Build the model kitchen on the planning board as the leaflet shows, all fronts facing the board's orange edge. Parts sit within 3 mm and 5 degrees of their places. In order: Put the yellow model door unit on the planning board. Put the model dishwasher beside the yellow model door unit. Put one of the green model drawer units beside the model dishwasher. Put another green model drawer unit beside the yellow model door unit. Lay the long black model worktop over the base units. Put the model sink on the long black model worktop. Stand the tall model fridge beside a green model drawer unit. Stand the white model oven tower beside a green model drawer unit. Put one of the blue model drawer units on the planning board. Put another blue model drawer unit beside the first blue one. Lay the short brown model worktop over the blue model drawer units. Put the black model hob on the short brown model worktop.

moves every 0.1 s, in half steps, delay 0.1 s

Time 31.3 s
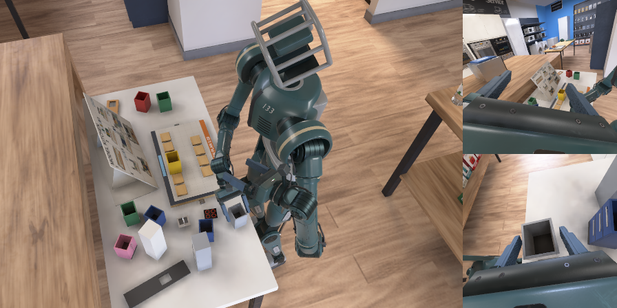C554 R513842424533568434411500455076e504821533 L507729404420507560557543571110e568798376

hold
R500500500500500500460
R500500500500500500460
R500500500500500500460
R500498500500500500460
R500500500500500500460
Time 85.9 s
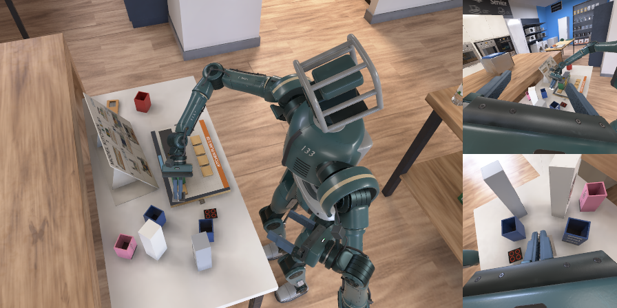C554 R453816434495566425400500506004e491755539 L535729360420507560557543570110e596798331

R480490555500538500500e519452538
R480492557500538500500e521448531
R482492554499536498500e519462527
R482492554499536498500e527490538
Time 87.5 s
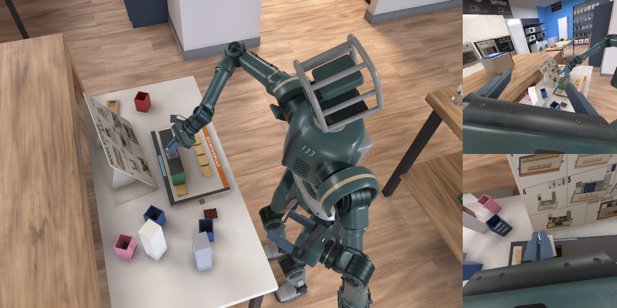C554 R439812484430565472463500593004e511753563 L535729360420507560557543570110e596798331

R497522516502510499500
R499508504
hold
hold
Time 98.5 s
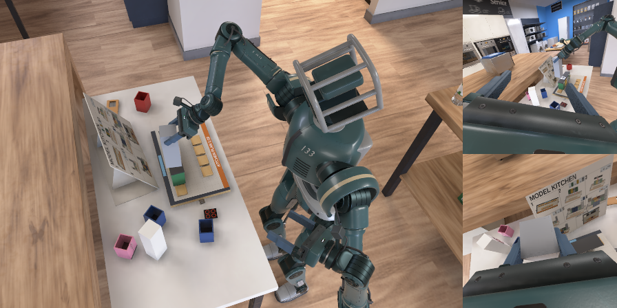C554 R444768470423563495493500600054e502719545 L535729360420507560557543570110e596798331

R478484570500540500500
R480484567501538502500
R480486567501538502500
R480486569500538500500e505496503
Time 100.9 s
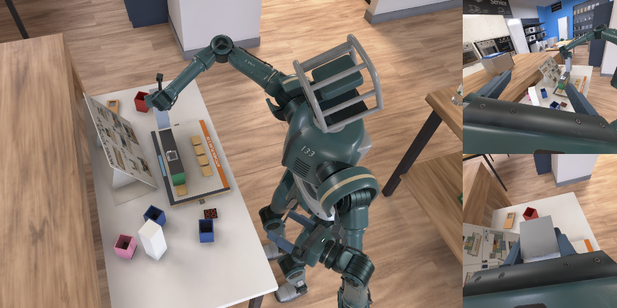C554 R428794538476563574595500531054e495735544 L535729360420507560557543570110e596798331

R502570499
R502556499500500500500
R500532500
hold
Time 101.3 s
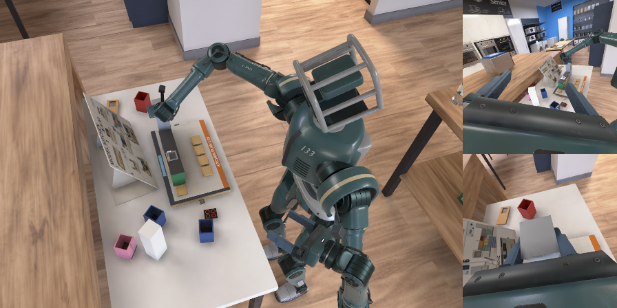C554 R428805538476563574595500531054e493741543 L534729360420507560557543570110e596798331

hold
hold
hold
R503506491500502500500
R507514483501502502500
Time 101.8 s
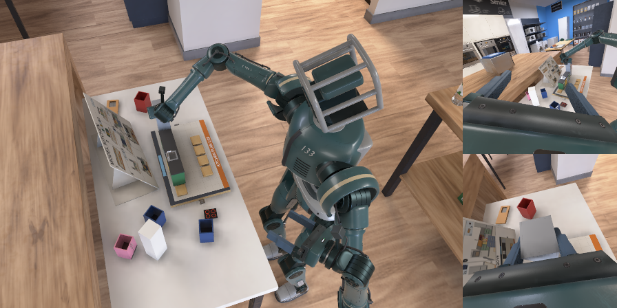C554 R428806538476563574595500531054e493741542 L535729360420507560557543570110e596798331

R505516484
R503516491
R501516497498500501500
R502516499
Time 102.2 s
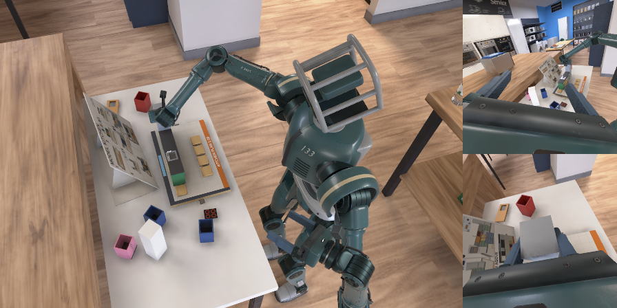C554 R429809535476563574595500530054e492743540 L535729360420507560557543570110e596798331

R502510499
hold
hold
hold
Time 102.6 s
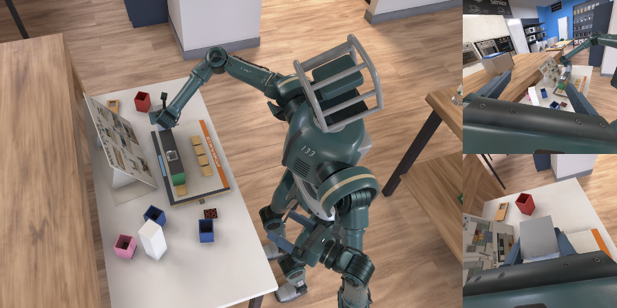C554 R429811535476563574595501530054e492744540 L535729360420507560557543570110e596798331

R500502500499500498514
hold
hold
hold
R501492496
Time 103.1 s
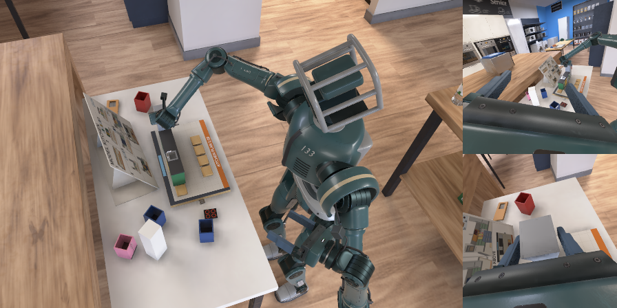C554 R429811535476563574595501530068e491744540 L535729360420507560557543570110e596798331

R505478488
R508462479
R510448472
R509444470
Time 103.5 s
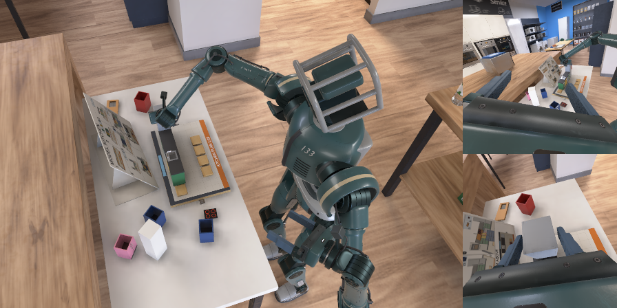C554 R430807533476563574595501530068e492742540 L535729360420507560557543570110e596798331

R508450472
R507468481
R503486491
hold
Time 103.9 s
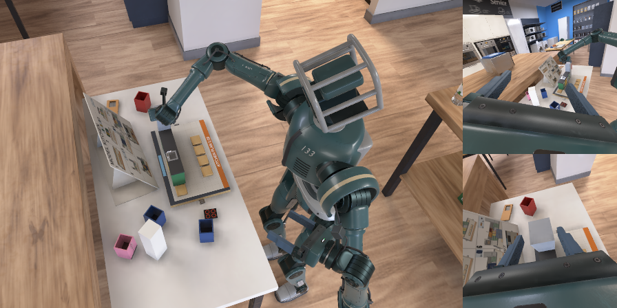C554 R432796527476563574595501530068e492738539 L535729360420507560557543570110e596798331

hold
R503496497500490500500 L477514499499490496466
R506492492500478500500 L451528497499480492500
R509490489501470502500e519486527 L432540497501472489500
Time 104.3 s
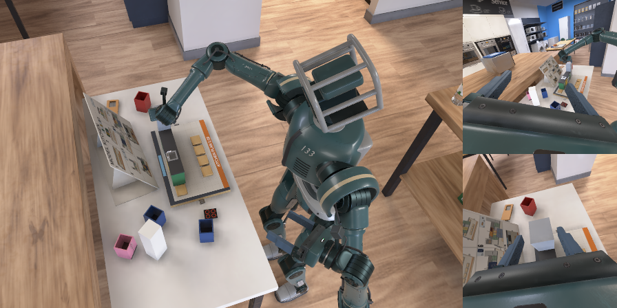C554 R432796526472563573594501535068e493737541 L531731360418509556554542573101e597798332

R511488488501464502500 L425544497501468489500
R512488486500462500500 L421546496503466489500
R512488486499462498500 L420548499502466487500
R512488484500462500500 L421548502502466487500
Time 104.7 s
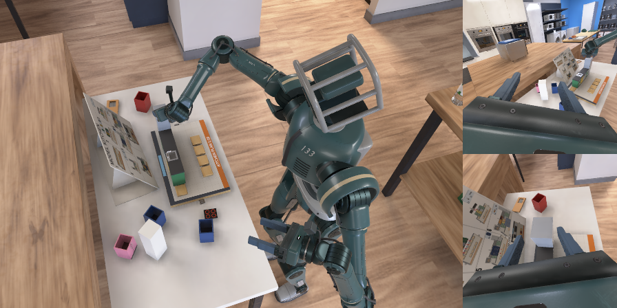C554 R434794524456563565583501555068e498735547 L517739359409515539542537583076e600798332

R513488483500462500500e532516542 L424550506505466488500e487474479
R513488483502462499500 L427550509506466487500e468476479
R512488484500462500500 L427548509506466487500e444480484
R513486483500462500500 L428548511505466490500
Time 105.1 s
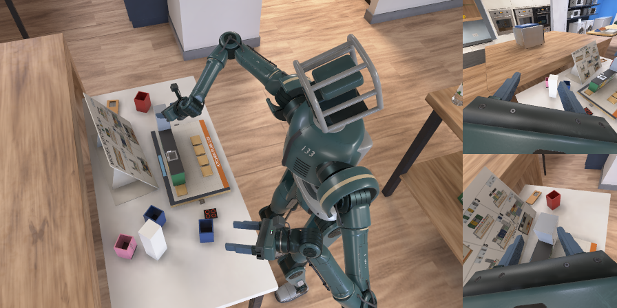C554 R437791520438562548562500579068e507738558 L498750361404524513520531593076e594792327

R515488482500462500500 L431548514507466489500
R513488483500462500500 L432546518509466489500
R513488483500464500500e546528538 L435544519508466491500
R512488486500468500500e538532528 L445538520506472492500
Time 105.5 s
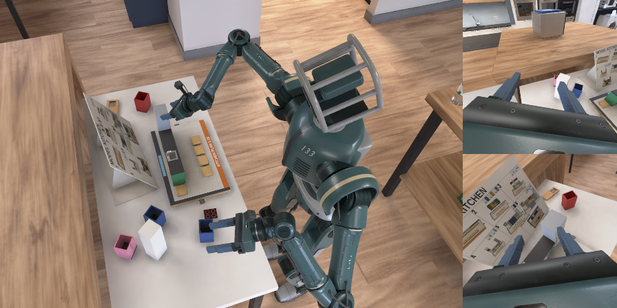C554 R440788516427563529537500593068e516742566 L483760364406532490498525597076e573796333

R511492488500474500500e533522523 L458530520506478494500e442482510
R511492490500478500500 L462528521506480494500e459426465
R511492488500478500500 L464532518506480494500e460386448
R511494488500476500500 L463534516508478493500e452384463
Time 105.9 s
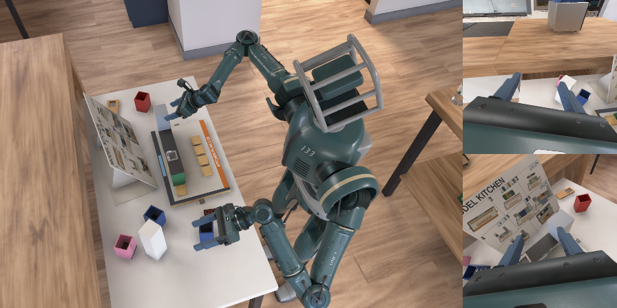C554 R443786513423562515518500598068e523746570 L474767368410536475482521596076e561784330

R511494488500474500500 L463536516508478493500e443410493
R515490487500472500500 L457540524510476491500e430438518
R516488484500466500500 L450546533510470493500e415462544
R517488482500462500500 L447548538510468493500e413478562
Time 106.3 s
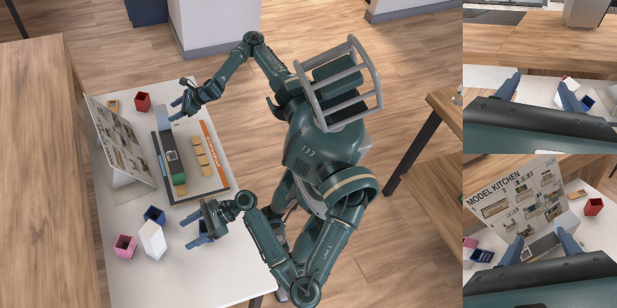C554 R446784510422563499498499600068e531750574 L465774373418542462465516592076e546769333

R519488481500462500500 L447550544513468494500e418484571
R522486482500462500500 L450548546513466494500e420472578
R520486483500462500500 L451548549513466496500e425464585
R517490486502468499500 L453546551513466496500e434464589
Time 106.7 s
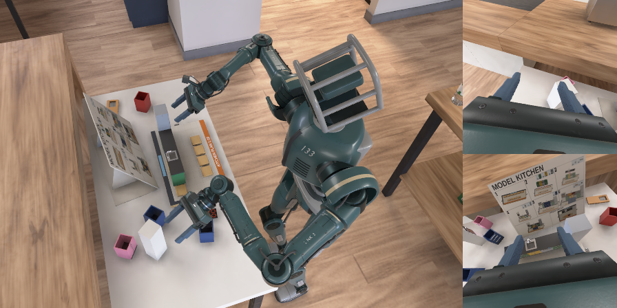C554 R450782506426563477470499595068e539755577 L454784382431549446444510582076e529763350

R513494487502474499500 L453548551513466496500e443470596
R510496491500482500500 L454548553514466498500e450470605
L455546555513468500500e458474612
L462540550511472501500e470484608
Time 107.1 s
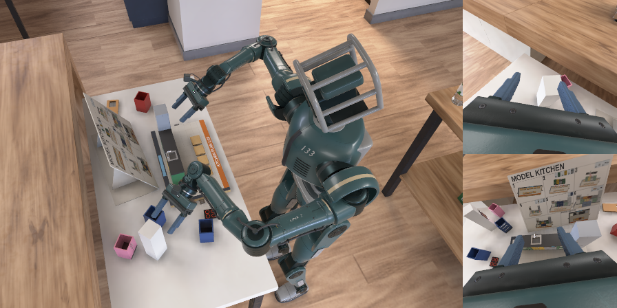C554 R452780504430563466455499589068e541756577 L445793392445555437427505568076e520758367

L469530541509478501500e480492595
R500500500 L483518525506486500500e492498559
L492508509
hold
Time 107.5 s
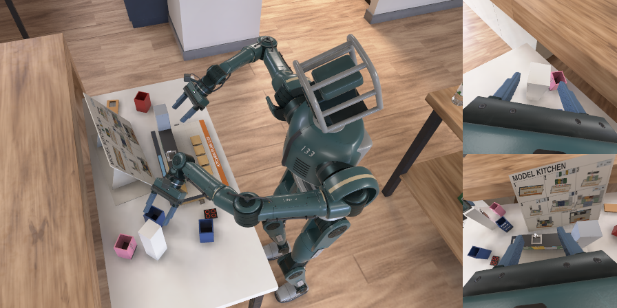C554 R452780504431563465454499589068e542757577 L438799401456558432416500554076e516756387

hold
L499502498
L494518487501500502500
L485534473501498502500
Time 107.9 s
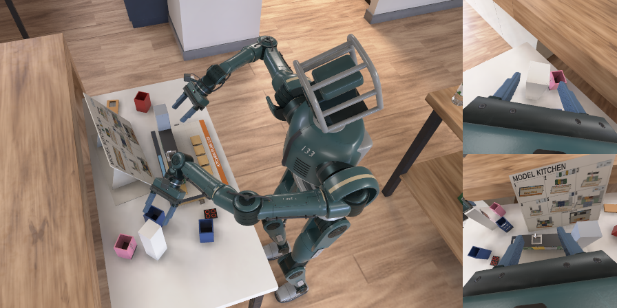C554 R452780504430563465454499589068e542757577 L438800401456559432416500555076e516757387

L481544466501496502500
L481546468501496502500
L483536474
L488528481499498503500
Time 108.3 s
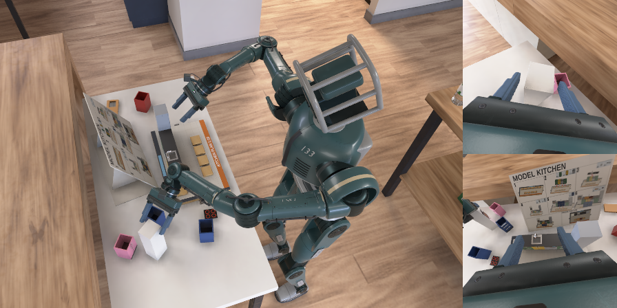C554 R452780504431563465454499589068e542757577 L434809394457558431415499552076e516762388

L491522486
L493518490
L495508491
hold
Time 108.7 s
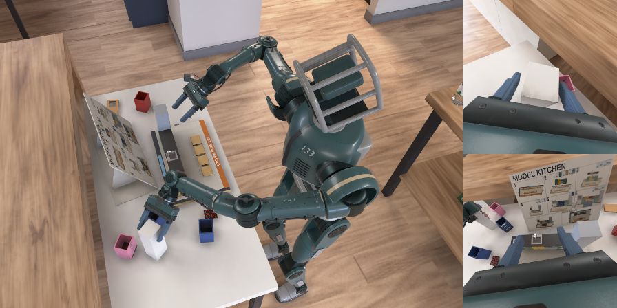C554 R452780504430563465454499589068e542757577 L432814391457557430414498552076e517765389

hold
hold
L500500500500500500460
L500500500500500500460
L500500500500500500460
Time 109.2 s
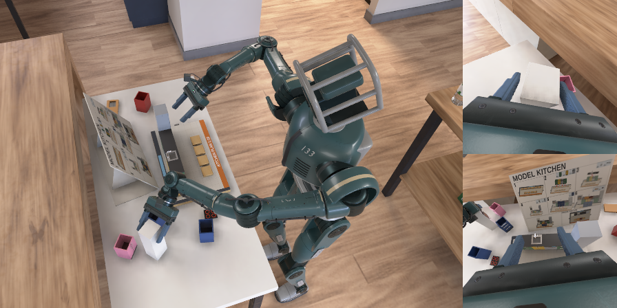C554 R452780504430563465454499589068e542757577 L432814390457557430414498552076e517765389

L500500500500500500460
L500500500500500500460
L500500500500500500490
L503490503500504500490
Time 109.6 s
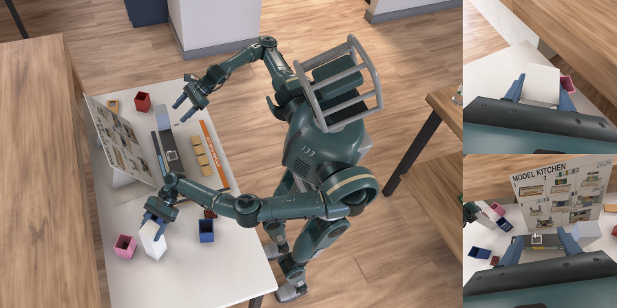C554 R452780504430563465454499589068e542757577 L432814390457557430414498552054e517765389

L509470510500512500490
L518458517500522500500
L529464524500532500500
L535478529500536500500
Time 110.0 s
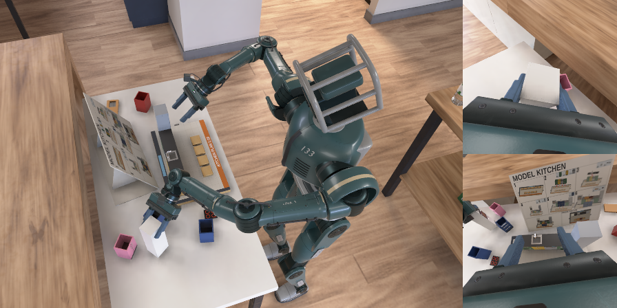C554 R452780504431563465454499589068e542757577 L434809393451557434419498559054e517761381

L535486531500538500500
L536490533500538500500
L536492533499538498500
L536494533499538498500
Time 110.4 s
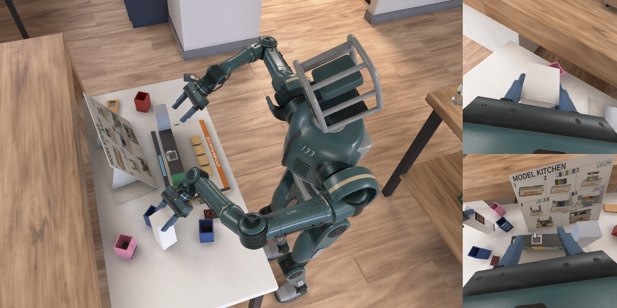C554 R452780504431563465454499589068e542757577 L442805400433557453442499581054e521755365

L535494531500538500500
L533494531500538500500
L532494534500538500500e516480465
Re500500500 L528494535500538500500e517482469
